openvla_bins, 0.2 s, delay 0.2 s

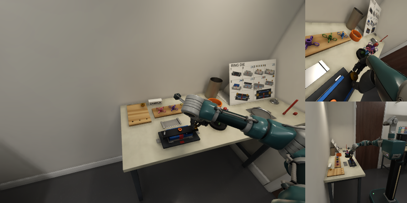R 227 126 612, -2 77 63, 84 -32 43, 25, tips 8 26 124, 23 68 125, 5 65 125, -10 43 56, -22 42 51. Base. Head -11 38. Camera 551, 0 -79 -62

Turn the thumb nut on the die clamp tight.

124 121 126 129 126 126 111 129 128 128 128 127 128 129 130 128 128 127 131 128 127 131 128 128 128 128 128
